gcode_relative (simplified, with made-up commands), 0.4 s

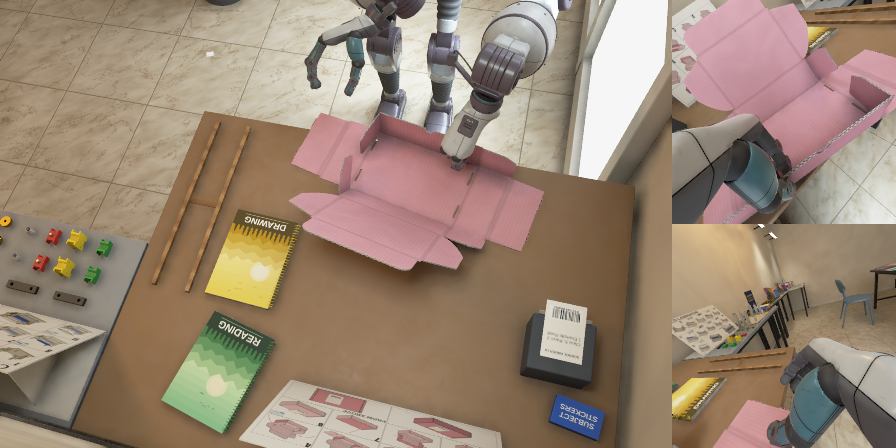R 574 -80 911, 74 -2 -67, -3 -100 0, 61, tips 21 17 154, 30 98 155, 6 99 155. L 645 236 850, -26 3 -96, -93 26 26, 0, tips 23 -41 152, 31 -60 152, 6 -59 151. Base. Camera 1433 286 2087, -39 -20 -90, -28 96 -8

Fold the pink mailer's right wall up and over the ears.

T1 G91 G1 X-26.5 Y-38.8 Z-23.6 A-1.5 B-11.8 C-7.9 S60.8
T2 G91 G1 X14.2 Y-2.5 Z33.7 A1.8 B11.1 C-0.3 S0.0
